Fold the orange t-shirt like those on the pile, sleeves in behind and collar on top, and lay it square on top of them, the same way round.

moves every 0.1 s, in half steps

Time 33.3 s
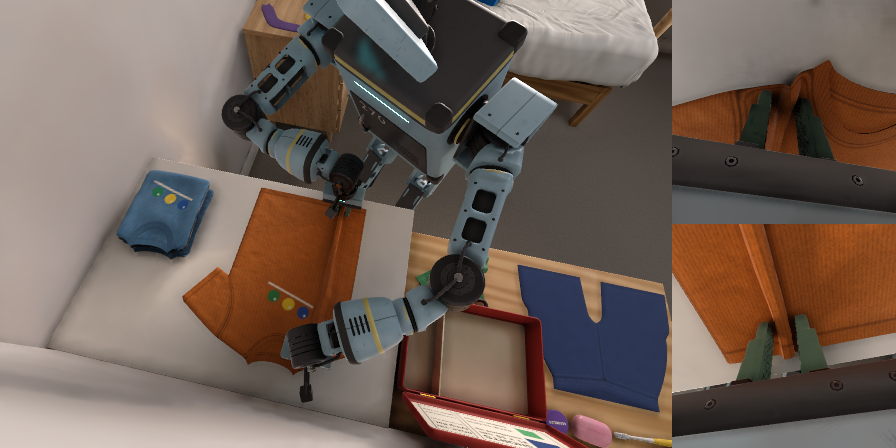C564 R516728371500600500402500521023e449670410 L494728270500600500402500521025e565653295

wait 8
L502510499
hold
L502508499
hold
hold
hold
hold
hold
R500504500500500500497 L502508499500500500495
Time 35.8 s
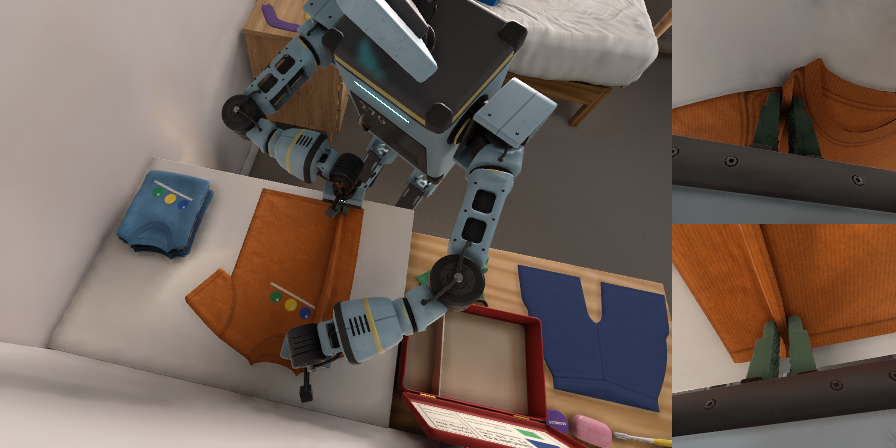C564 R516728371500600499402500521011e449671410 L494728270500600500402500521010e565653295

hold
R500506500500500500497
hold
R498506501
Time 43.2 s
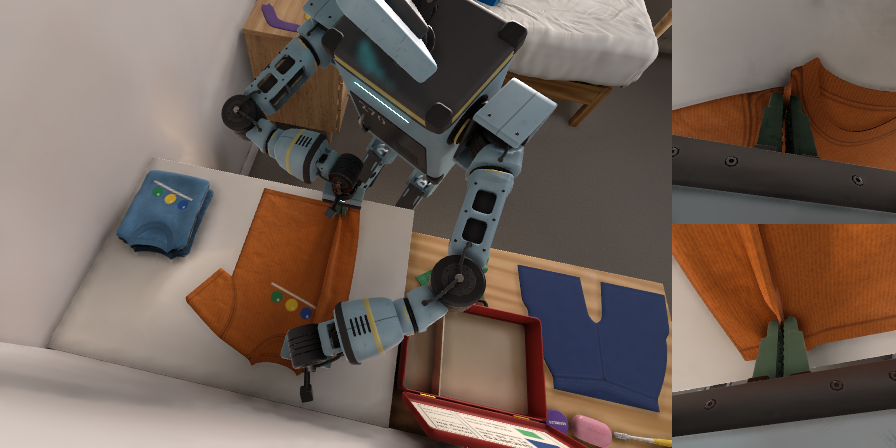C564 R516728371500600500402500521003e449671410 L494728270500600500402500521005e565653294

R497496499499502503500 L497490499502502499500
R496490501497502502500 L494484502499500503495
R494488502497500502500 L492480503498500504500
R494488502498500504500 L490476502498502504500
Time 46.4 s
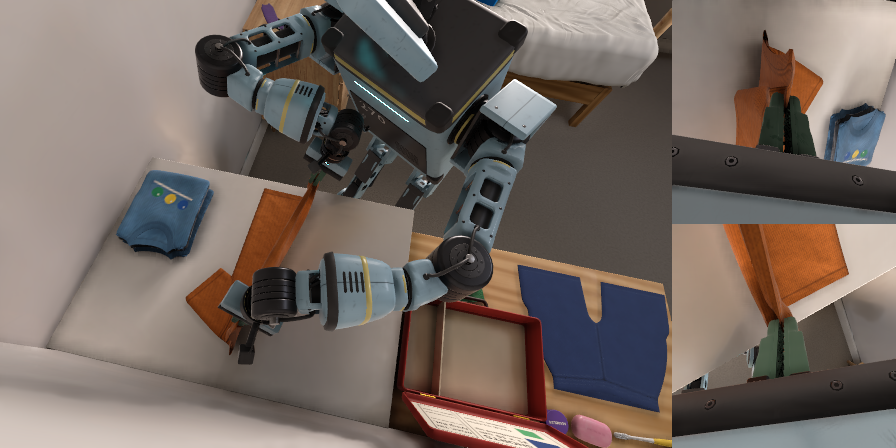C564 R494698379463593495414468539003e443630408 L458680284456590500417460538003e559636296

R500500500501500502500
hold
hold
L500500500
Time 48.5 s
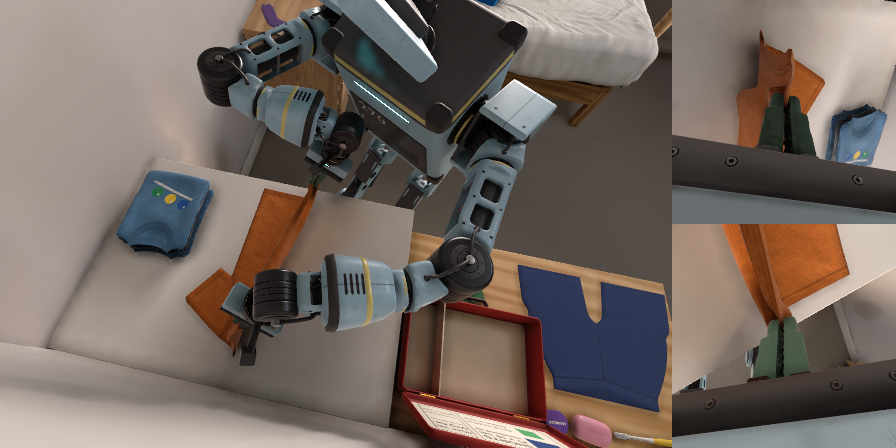C564 R494699379463593497414467538003e443636407 L459682283456590500417460538003e560637296

R503508498501500502500e510484490 L507516495502500503500
R503508498503500501500e510484490 L507514495
R505510497503500501500e514492488 L510518493503500501500
R508510494504498502500 L512516492504500502500
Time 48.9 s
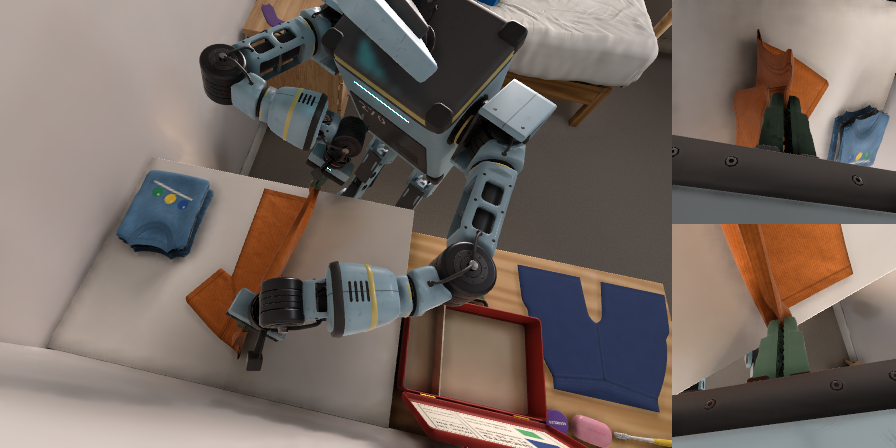C564 R495701378462592498414465537003e446633405 L461685282455589501417458537003e562639295

R511512495 L514520493
R512512496503498501500 L519520492502498503500
R512512496504498502500 L520520491504498502500
R514512495 L520522491504498502500
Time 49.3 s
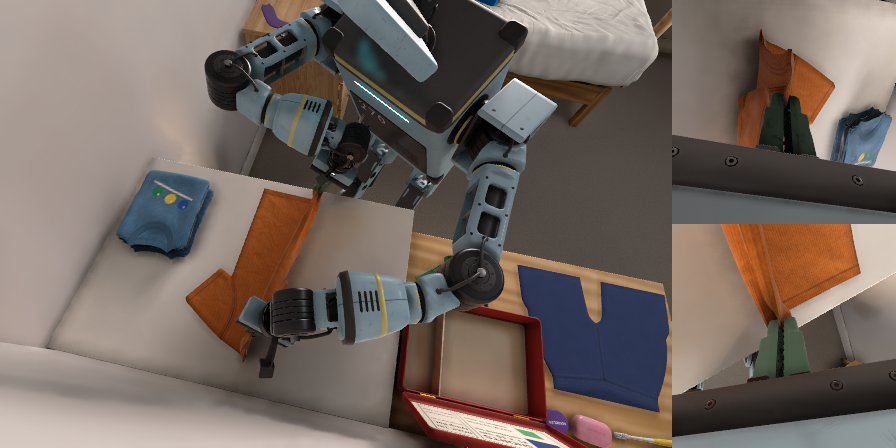C564 R498704377461592500414463535003e448635402 L465690280454589503418456535003e566642293

R515512494504498502500 L522522490504498502500
R515512494 L523522491504498502500
R515514494504498502500 L523524491504498502500
R515516494 L523524491504498502500
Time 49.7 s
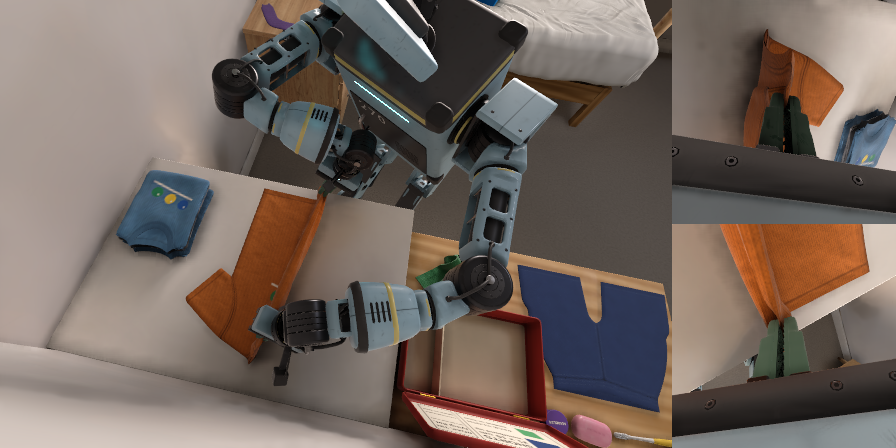C564 R501707375460591502414461533003e452637398 L470695278452588504418454533003e572646291

R515514494504498502500 L525526490504498502500
R518514495504498502500 L525524490503498505500
R518516495504498502500 L525524490503498505500
R517516496504498502500 L525526490504498502500
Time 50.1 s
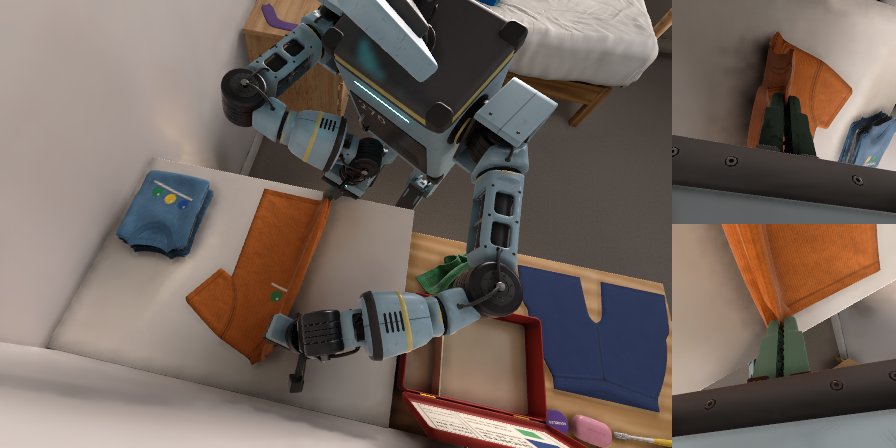C564 R505710374458591504414459530003e457639395 L475700275450586506418451530003e578649290

R515514494504498502500 L526526492504498502500
R515514494 L526526492504498502500
R515514494504498502500 L526524492505498504500
R517516496504496502500 L526526492505498504500e525508497
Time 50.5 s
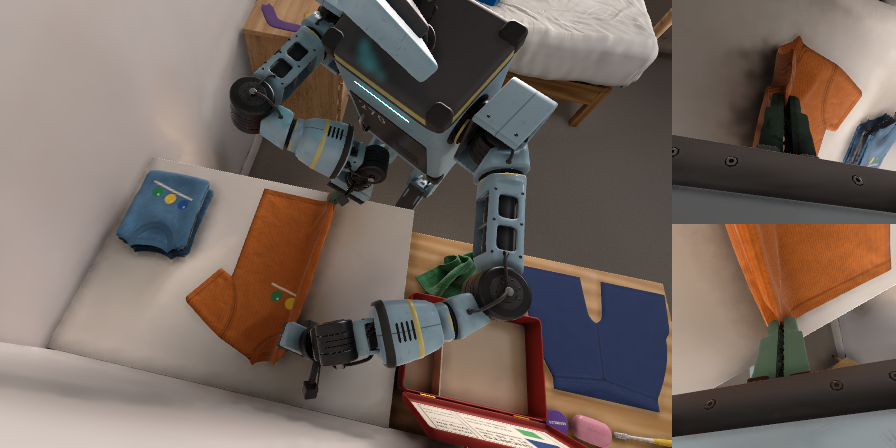C564 R508713373457590506414457528003e461642392 L481706274449585508419449527003e584653290

R517516496504496502500 L526526492504498502500
R517514496 L523524491504498502500
R517514496504498502500 L524524493504498502500
R517514496 L524524493502496503500
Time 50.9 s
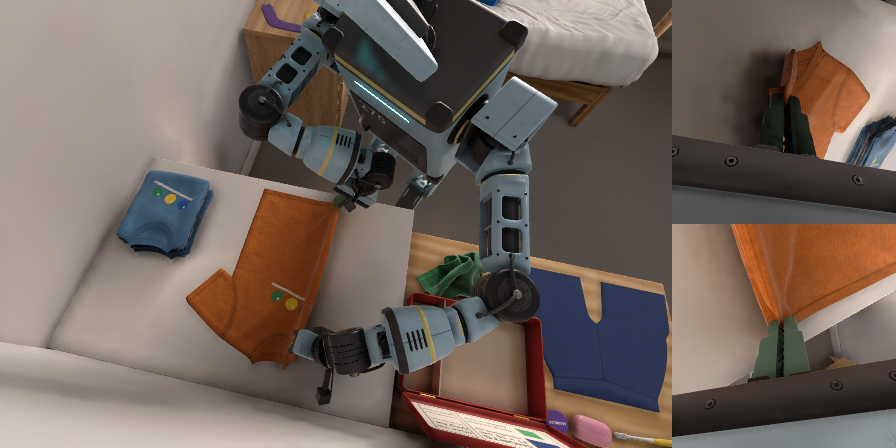C564 R512717372456589507414455525003e465645389 L486711272447584510419447525003e589655289

R515514497504498502500 L524524493502498503500
R515512497 L521522492504498502500
R514512495501498502500 L520520494504498502500
R514512495504496502500 L521520495502498503500
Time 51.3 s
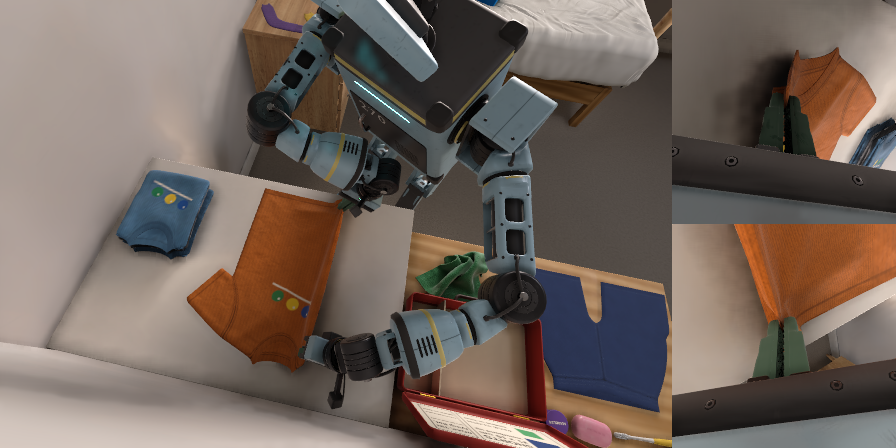C564 R515720371454589508414454523003e470647387 L491716270445583511420444522003e593657290

R512512496 L521520495
R513512498503498501500 L519520496503498501500
R510510498501498502500 L517518496504498502500
R510510498501498502500e512516496 L518516495
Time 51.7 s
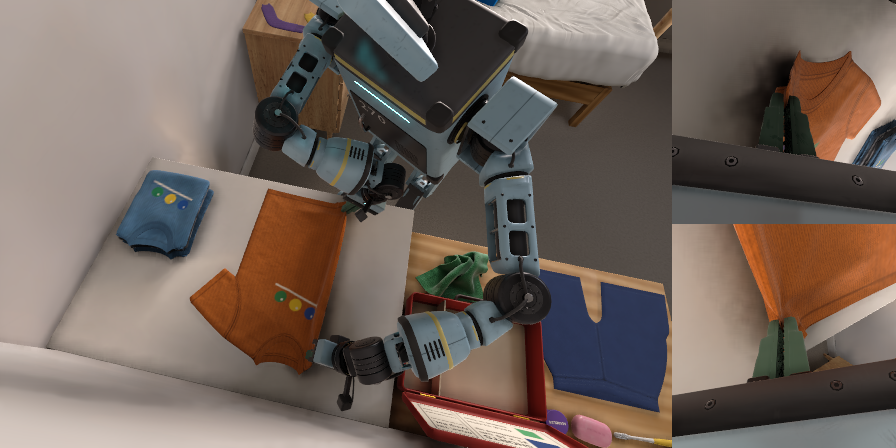C564 R518722370453588509414452520003e473649386 L495721269444582511420443520003e597659290

R510508498503498501500e510524498 L517514496501498502500
R510508498e509526499 L513514498503498501500
R509508499501500502500e508524502 L512514496504498502500
R507506500501498502500e508522502 L512510496
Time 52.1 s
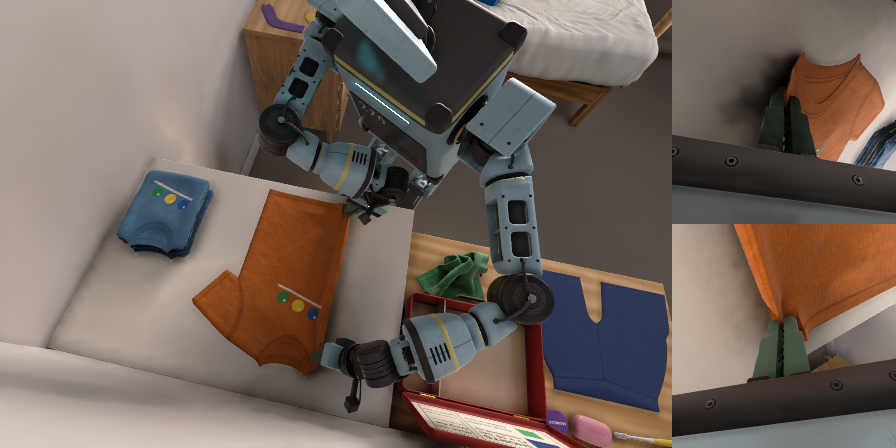C564 R520724370453588510415452519003e475654385 L499724269443581512421442518003e600661290

R504504499501498502500e506516501 L509506499
L504506499
hold
hold
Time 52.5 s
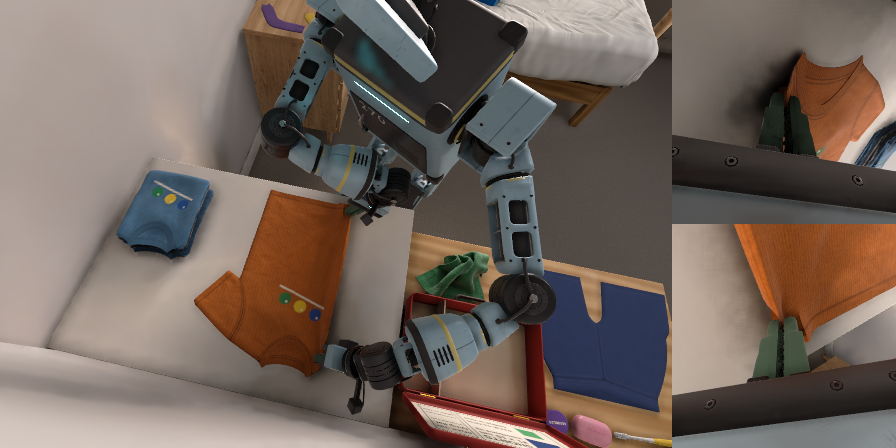C564 R521725370452587510415451518003e475656386 L500725268443581512421442517003e601661291

hold
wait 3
R500500500502500499525 L500500500500498500525
R502500499
R506498498499500496500 L504498499499500498500
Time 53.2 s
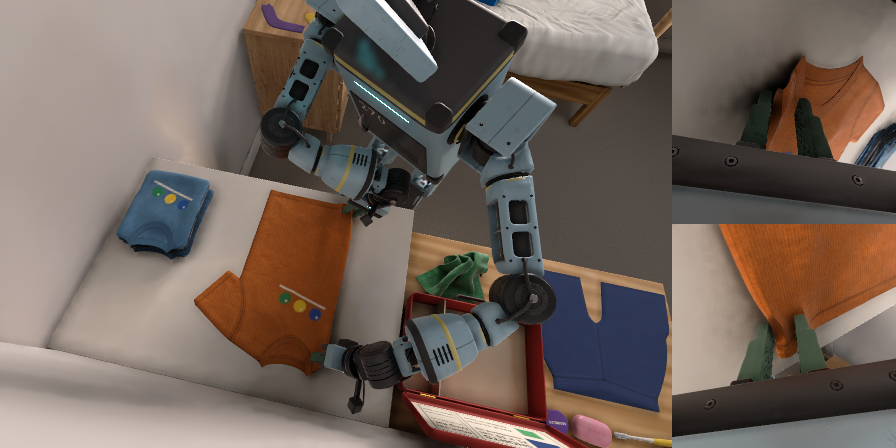C564 R521724370453588510414452518028e475656386 L500725268443581512420442517029e601661291

R510496498499500491500 L510496498499500496500
R513494498498500487500 L515492497499500491500
R517490496496500483500 L518488497498500487500
R521484495495500479500 L519484496497500482500
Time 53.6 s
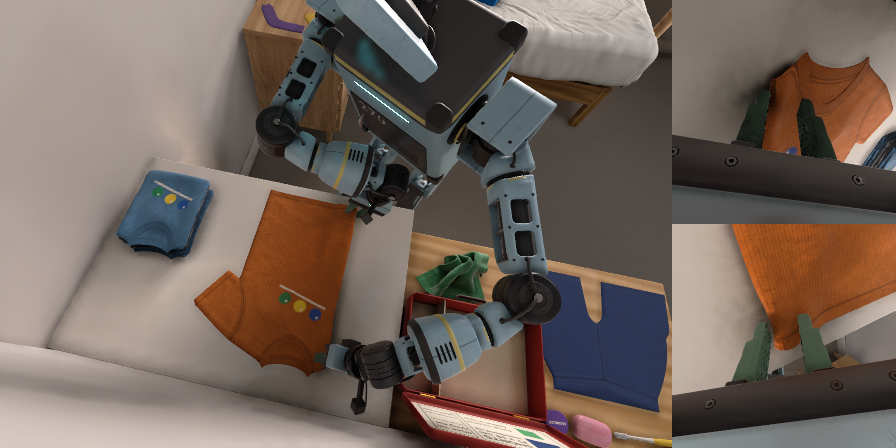C564 R524723369463593508409462519028e473656387 L503722267450586511416449518028e601659290

R523480494494500477506 L522480497497500482505
R519474496494500477500 L519472496497500482500
R517466496496500476508 L519466496497500482508e495468493
R513456498496500481500 L513458498497500485500
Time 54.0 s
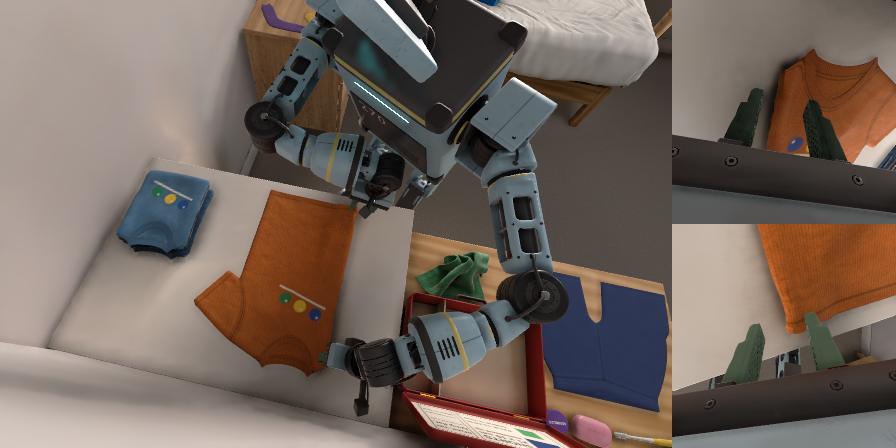C564 R529716368480598505404479520042e467656390 L508716267461592508410461519041e601653289

R507452500497500485508 L509452499496500488508
R503452498498500490500 L504450499499500491500
R502456499 L500456500
R500474500501500497500 L498476501
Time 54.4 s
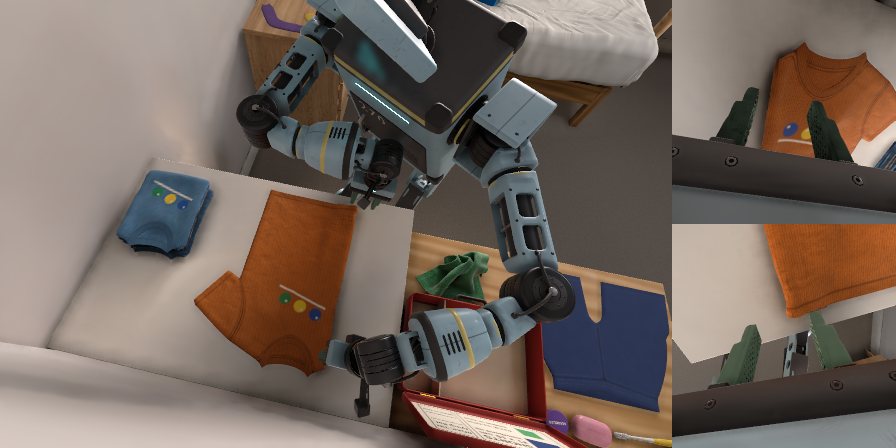C564 R529706368486599503403486520050e464653391 L508706266466594507408465519049e600648288

L500492500
hold
R500500500
hold
B502496500
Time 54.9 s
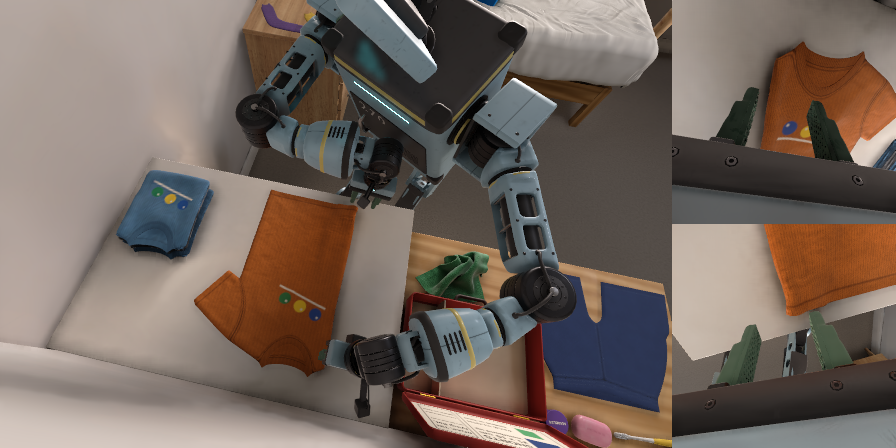C564 R529706368487599503403486520050e463653391 L508706266466594507408465519049e600648288

B507491500
L497500502499500498500 B512484500
B517478500
L496502501 B521473500
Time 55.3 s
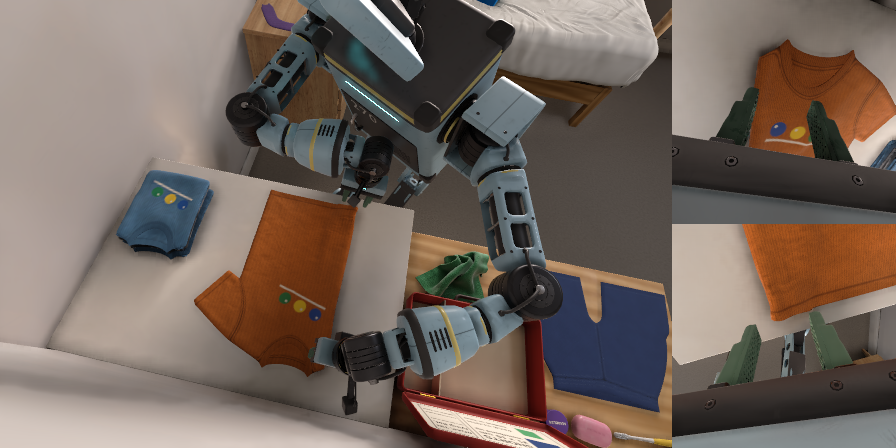C564 R522706369487599503403486520050e456653392 L501706268467594507408466519049e592648289

B523470500
B524468500
B525466500
B526466500
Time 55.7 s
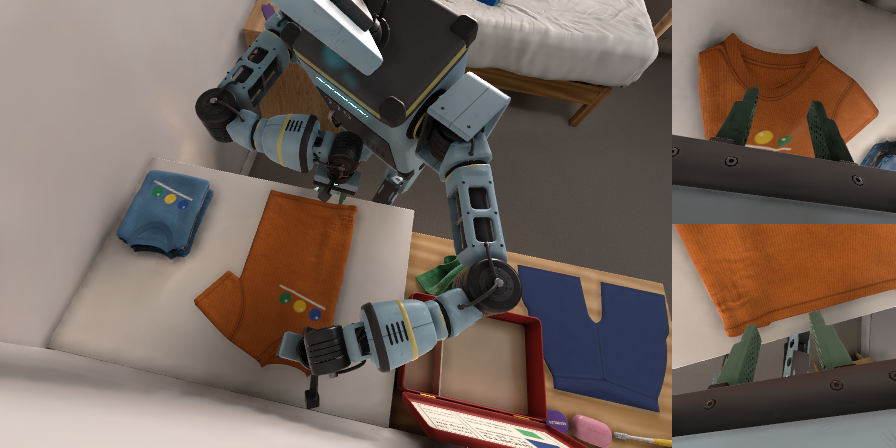C564 R504706372487599503403486520050e438653395 L483706270467594507408466519049e574648292

B525468499
B522471499
B519474500
B516479500
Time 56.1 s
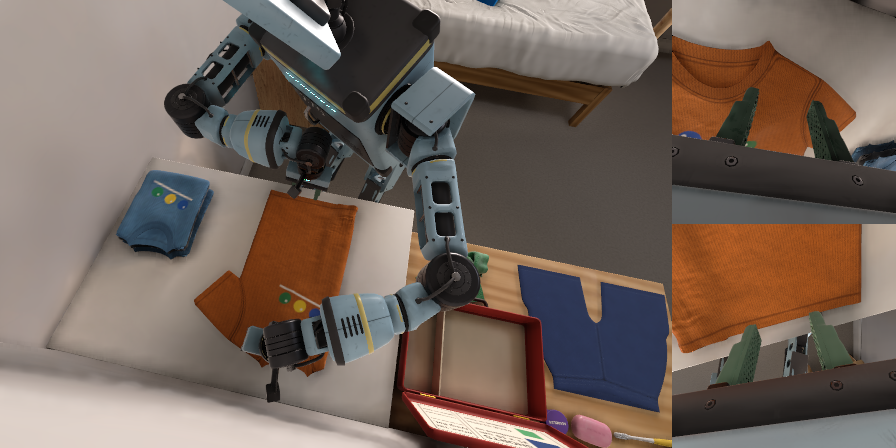C564 R487706374487599503403486521050e422653397 L466706273467594507408466520049e558648294

B511485500
B506492500
hold
hold
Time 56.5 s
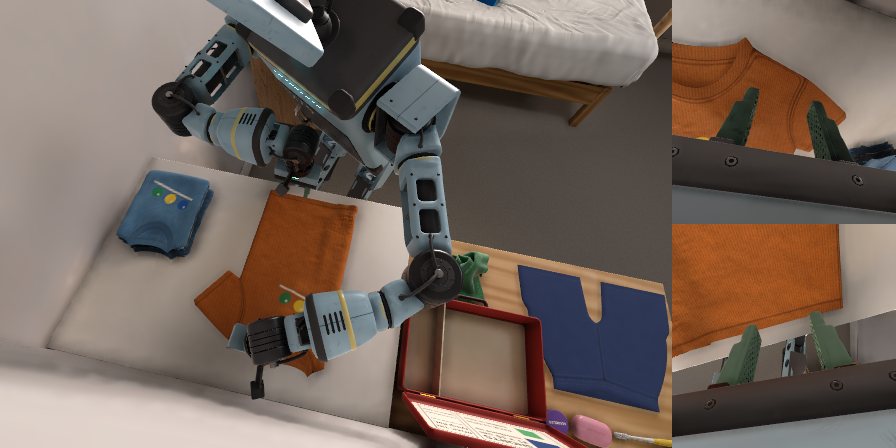C564 R482706375487599503403486521050e416653398 L461706274467594507408466520049e552648295

hold
hold
hold
R498510501499500498500 L497510502499500496500
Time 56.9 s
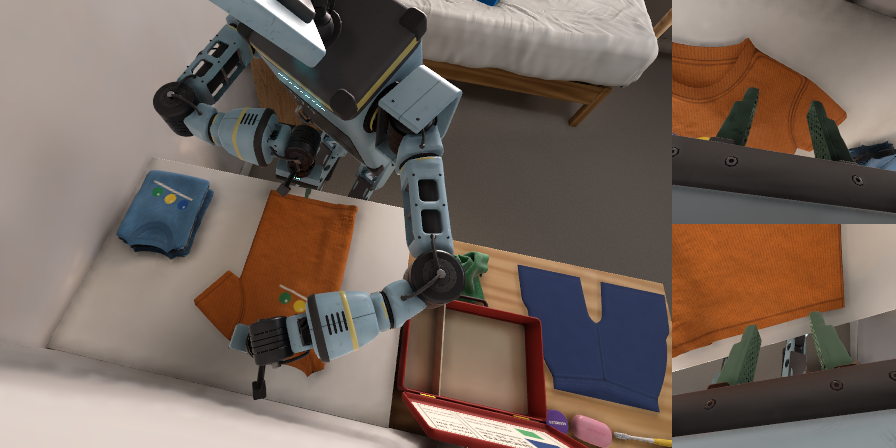C564 R482706375487599503403486521050e417653398 L461706273467594507408466520049e553648295

R498520504499500496500 L496520505499500491500
R493526505499500496500 L495528506498500487500
R492530506498500494500 L492532506497500485500
R490536507498500494500 L491536508496500483500
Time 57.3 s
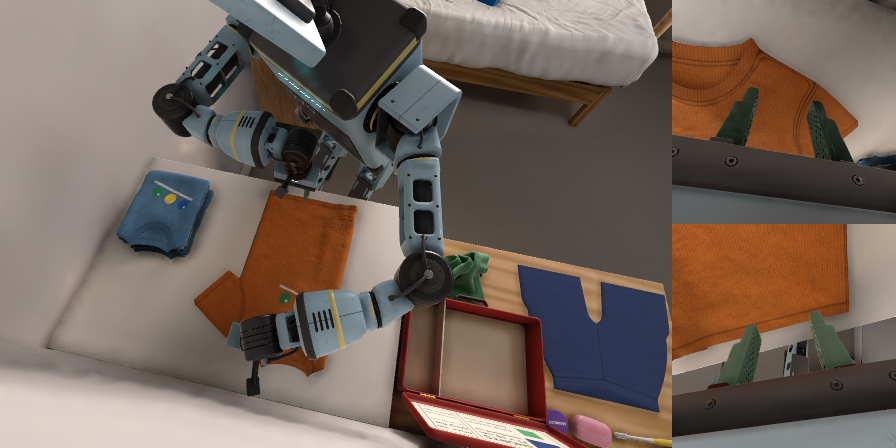C564 R481711376490599502403490521050e414656401 L460711275475597506405475520049e547649295

R491538508498500494500 L491538508495500482500
R491538508497500492500 L491538508496500481500
R490538507499500491500 L491536508496500481500
R492536506500500493500 L491536508496500483500
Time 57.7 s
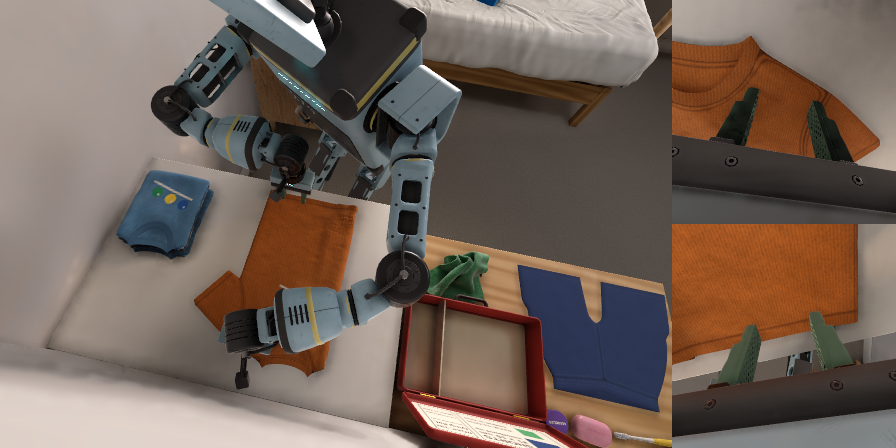C564 R479720378496600501402496521050e409662406 L458720277489599503403489521049e537652296

R493532505498500494500 L492532506497500485500
R493526505497500495500 L495528506498500487500
R496522505499500496500 L495522506498500490500
R497514502 L497512502
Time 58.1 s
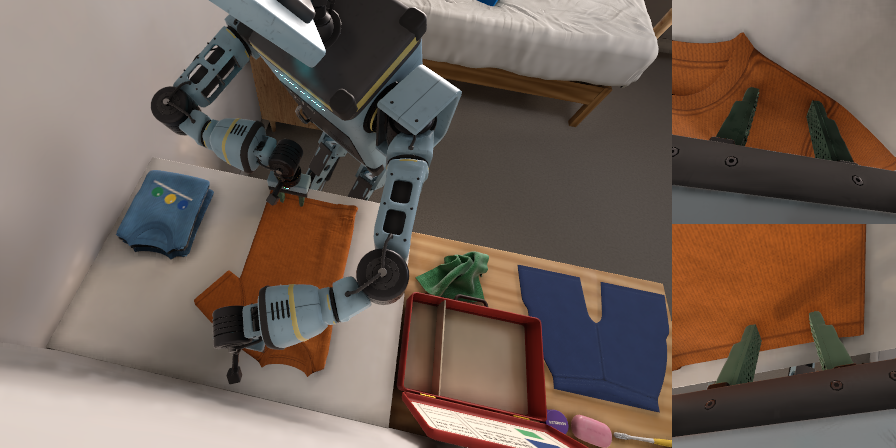C564 R478726379500600500402500520050e407666409 L456726278499600501402499521049e530654298

L498502501499500498500
hold
L500500500
hold
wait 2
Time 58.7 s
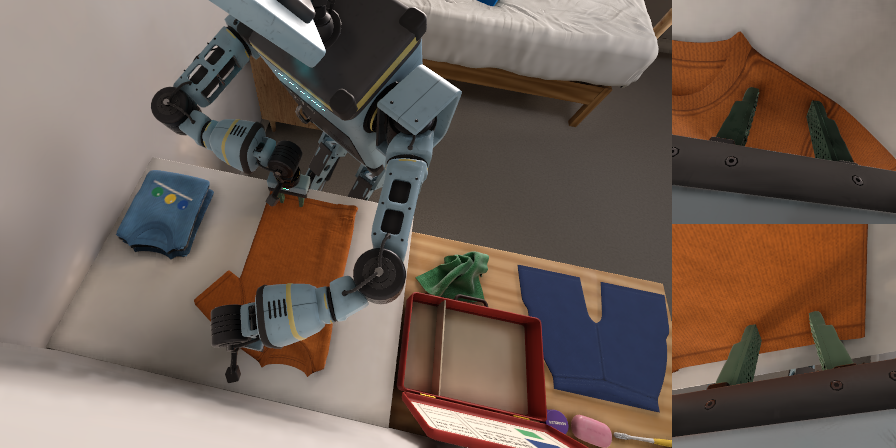C564 R478727379500600500402500521050e407666410 L456727278500600500402500521049e529654298

R500502500 L500504500
R500504500 L500506500
R500506500 L500508500
R500506500 L500506500
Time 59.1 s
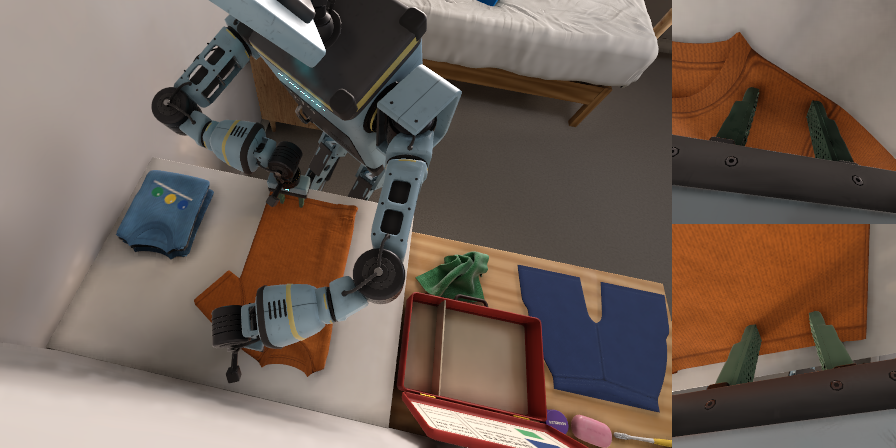C564 R478727379500600500402500521050e407667410 L456728278500600500402500521049e529655298

R500506500 L500506500
R500506500 L500508500
R500506500
R500506500500500500494 L500508500500500500494
hold
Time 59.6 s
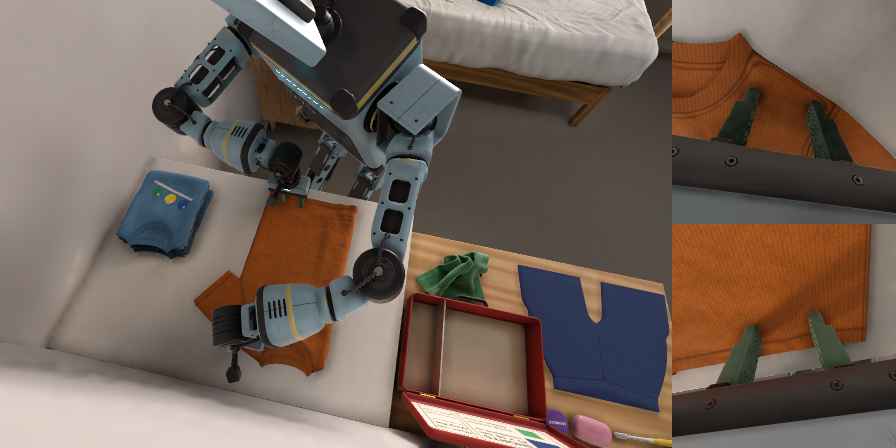C564 R478728379500600500402500521044e407667410 L456728278500600500402500521044e529655298

hold
hold
R500506500500500500494 L500506500500500500494
hold
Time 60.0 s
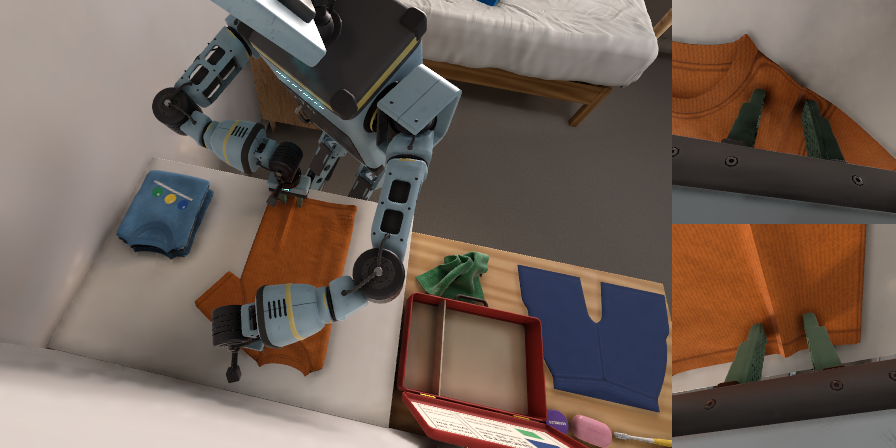C564 R478728379500600500402500521038e407667410 L456728278500600500402500521038e529655298

R500504500
hold
hold
hold
R500506500 L500508500
hold
hold
hold
hold
L500506500
hold
hold
R500504500 L500508500
hold
R500506500
hold
L500506500
hold
L500508500
hold
hold
hold
hold
hold
hold
L500506500
hold
L500508500
hold
hold
hold
hold
hold
L500506500
hold
L500508500
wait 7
L500506500
hold
L500508500
hold
hold
R500504500502500499494 L500508500500500500494
R500506500
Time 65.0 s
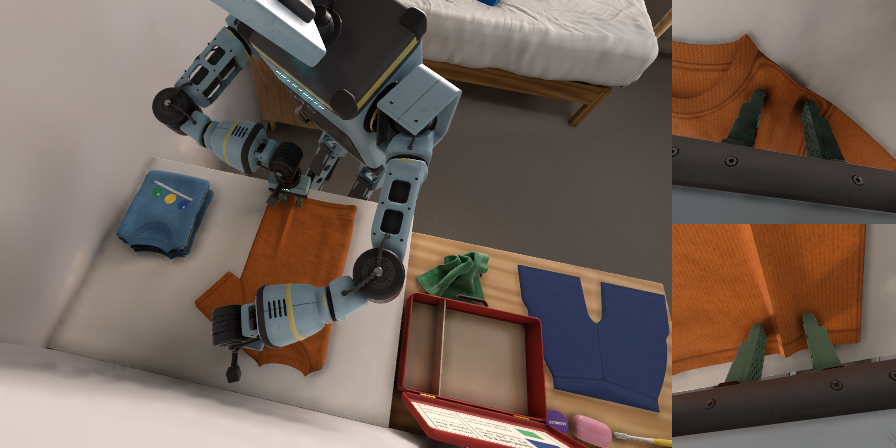C564 R478728379500600500402500520032e407667410 L456728278500600500402500520037e529655298

hold
L500506500500500500497
hold
L500508500
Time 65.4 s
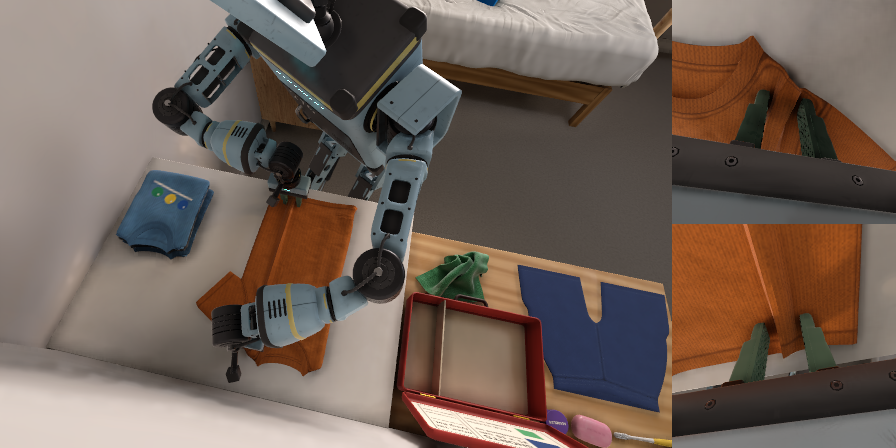C564 R478728379500600500402500521032e407667410 L456728279500600500402500520029e529655298

R498504501500500500494 L500508500500500500497
hold
R499506498 L502508499502500499497
hold
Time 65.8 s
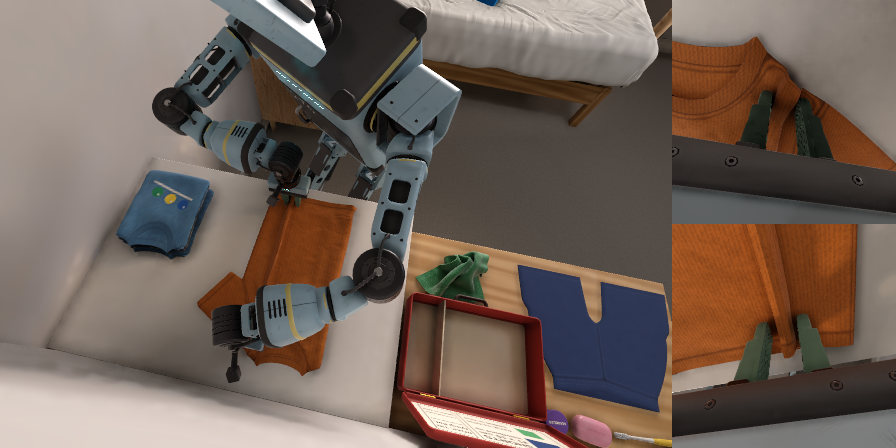C564 R478728379500600500402500520027e407667410 L456728278500600500402500520024e529655298

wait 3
L500508500
L500508500500500500503
hold
hold
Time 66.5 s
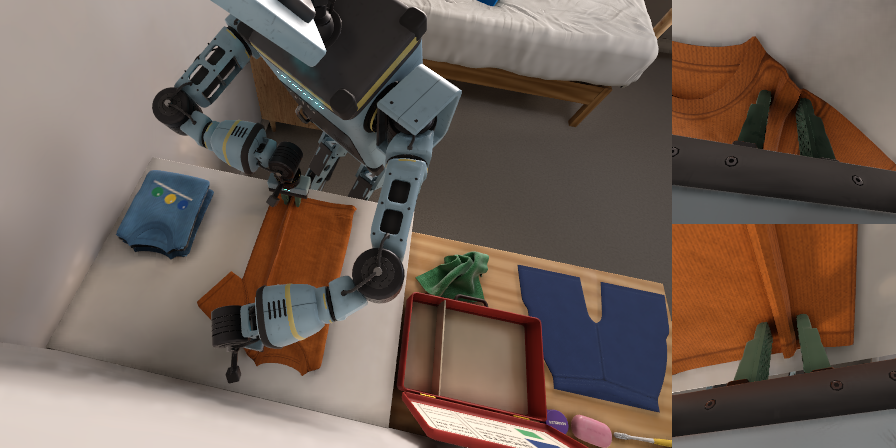C564 R478728379500600500402500520027e407667410 L456728278500600500402500520027e529655298

L502508499500500500497
hold
L500508500500502500490
hold
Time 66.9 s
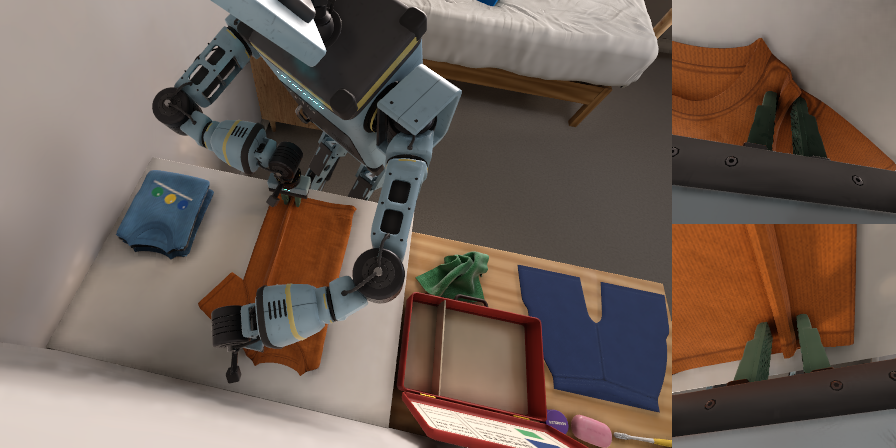C564 R478728379500600500402500520027e407667410 L456728278500600500402500521016e529655298

L501508502500500500510
hold
hold
L502508499
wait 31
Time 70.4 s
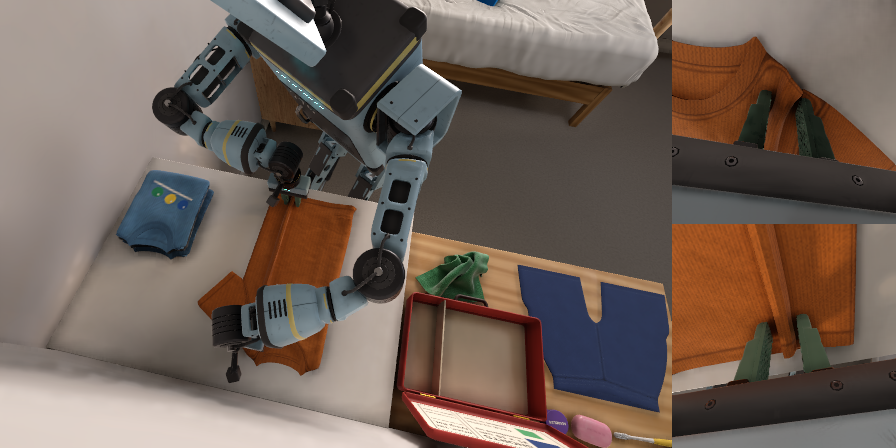C564 R478728379500600500402500520027e407667410 L456728279500600500402500521026e529655298

R500504500500500500494 L502508499500500500494
hold
R499506498
hold
